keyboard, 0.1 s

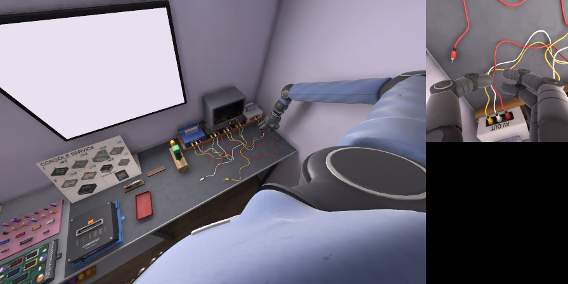R 408 826 753, -9 99 7, -99 -8 -10, 17, tips 0 -20 158, 15 19 160, -15 19 160. Base. Head -29 52. Camera 927, 0 79 62, 100 0 0

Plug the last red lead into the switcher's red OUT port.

> d26 f5 s5 e4 l1
